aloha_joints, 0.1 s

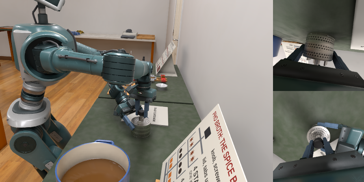R joints 97 55 -108 114 -92 77 -163, 412 -235 103, 0 -1 -100, -67 74 -1, 31. L joints 70 1 -109 89 9 -28 71, 410 -231 48, 35 -79 -50, 92 39 1, 88. Torso joints 389. Base. Camera 100 -1020 531, 32 88 -36, 95 -32 4
[1.230, 0.023, -1.900, 1.554, 0.163, -0.487, 1.244, 0.80, 1.690, 0.959, -1.893, 1.989, -1.604, 1.345, -2.852, 0.28, 0.389, 0.000, 0.000, 0.000]

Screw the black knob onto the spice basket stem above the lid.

[1.229, 0.024, -1.900, 1.555, 0.163, -0.486, 1.244, 0.73, 1.690, 0.959, -1.892, 1.989, -1.604, 1.345, -2.833, 0.20, 0.389, 0.000, 0.000, 0.000]
